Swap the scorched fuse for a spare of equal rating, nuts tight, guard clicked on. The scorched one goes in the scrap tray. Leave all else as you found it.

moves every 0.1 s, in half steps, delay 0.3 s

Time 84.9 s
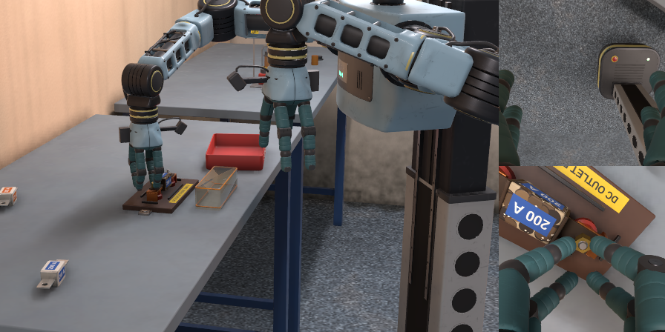C518 R448641672500600500536500407011t518488631i519514632m481512631r481489631e485561734 L517590558500600500476500597112t519566631i519434631m481434631r481566631e586560537

R522498488500362500500e498502495
R524498492500350500500e499500497
R527498496500344500500e501500503
R529500501500342500500e503498508
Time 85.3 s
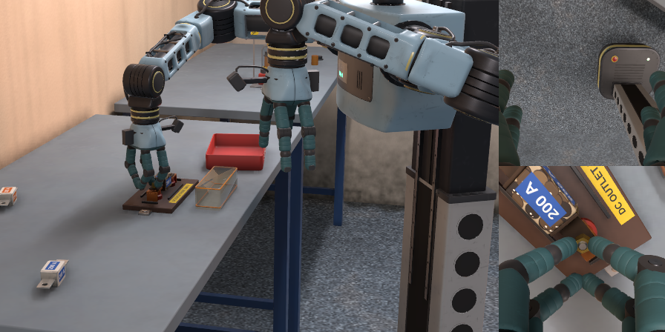C518 R449641670500600500569500428008t518489630i519513631m481506628r481494628e485562734 L517590558500600500476500597112t519566631i519434631m481434631r481566631e586560537

R528498507502342501500
R525498513502342501500
R521498513500368500500
R514498512500414500500
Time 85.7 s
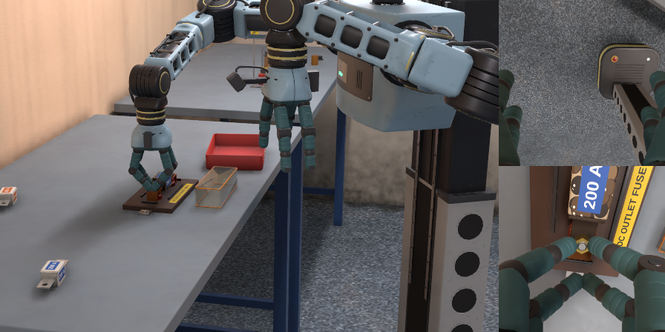C518 R452641668500600500600500504008t518488630i519512630m481506628r481494628e485561734 L517590558500600500476500597112t519566631i519434631m481434631r481566631e586560537

hold
hold
hold
hold
